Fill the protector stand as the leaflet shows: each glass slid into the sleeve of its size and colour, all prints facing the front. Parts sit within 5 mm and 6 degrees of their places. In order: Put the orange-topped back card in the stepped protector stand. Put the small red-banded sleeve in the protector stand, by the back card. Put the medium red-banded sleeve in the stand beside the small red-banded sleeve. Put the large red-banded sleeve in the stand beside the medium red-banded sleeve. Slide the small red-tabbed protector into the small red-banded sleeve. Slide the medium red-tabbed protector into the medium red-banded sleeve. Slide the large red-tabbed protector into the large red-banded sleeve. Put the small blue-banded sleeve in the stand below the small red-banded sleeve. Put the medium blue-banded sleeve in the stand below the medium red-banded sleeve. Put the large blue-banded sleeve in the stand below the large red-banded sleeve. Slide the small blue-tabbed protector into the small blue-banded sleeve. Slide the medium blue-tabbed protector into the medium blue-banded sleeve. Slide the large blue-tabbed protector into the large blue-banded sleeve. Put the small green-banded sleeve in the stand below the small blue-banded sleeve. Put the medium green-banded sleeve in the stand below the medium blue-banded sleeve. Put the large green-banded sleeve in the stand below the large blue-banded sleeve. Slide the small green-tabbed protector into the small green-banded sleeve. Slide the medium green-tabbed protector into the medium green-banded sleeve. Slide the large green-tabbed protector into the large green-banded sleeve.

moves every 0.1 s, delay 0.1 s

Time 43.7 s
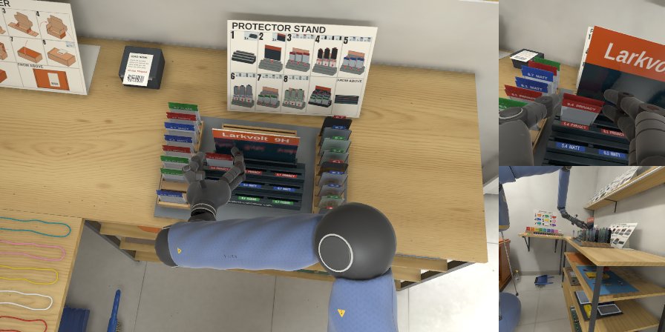C569 R477788367513542590598483494077t500449677i515548678m485549678e537668284

R499498498
hold
hold
hold
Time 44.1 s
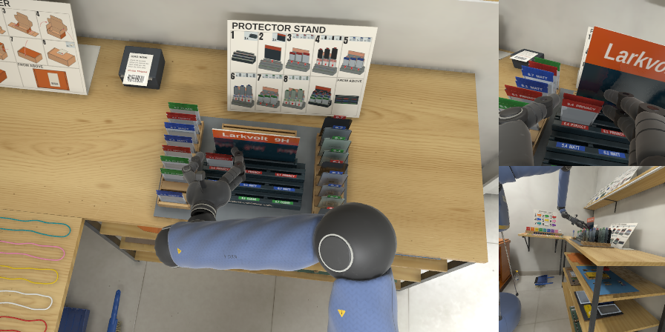C569 R477788367513542590598483494077t500449677i515548678m485549678e537667283

R499493496e501495498
R499487492
R498481488
R496479487t500496499i500505500m500504500
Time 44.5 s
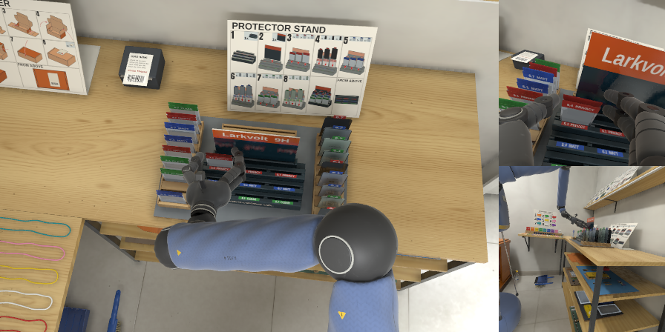C569 R477785365512542590598483494077t500449677i515548678m485549678e537663281

R486480490t500494499i500507500m500506500
R475484496t500495500
R464488503500500501500i500503500
R459492509e474507500
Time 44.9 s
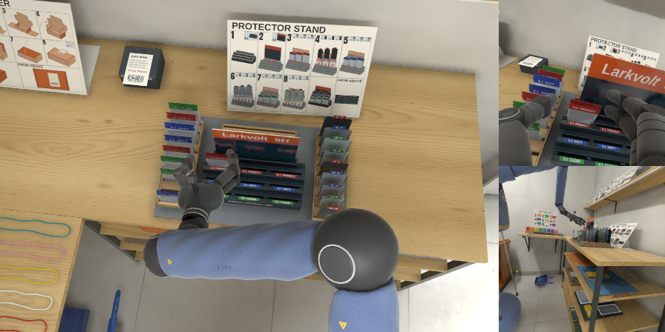C569 R470777362512542590598483494088t500444677i515555678m485554678e531661279

R458497515e471512502
R459503518500500500500e471518505
R465510520500500501500e476523507
R473515520
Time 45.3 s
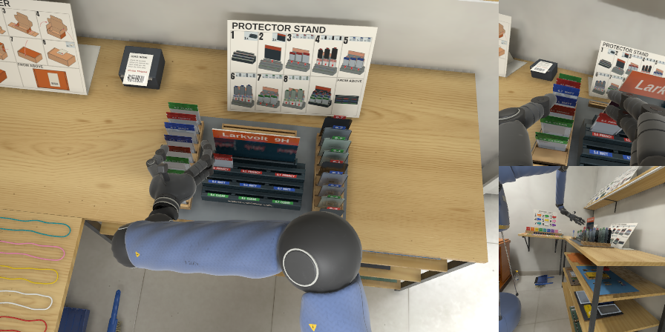C569 R453777370513543590598484494089t500444677i515555678m485555678e519667280

R484520517
R493522513
R498520507
R500514501
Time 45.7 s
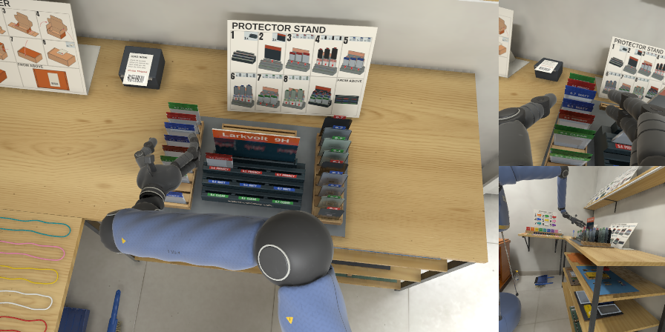C569 R447787377513543589599484494089t500444677i515555678m485555678e514676283

R500507498500500501500
hold
hold
R499503500
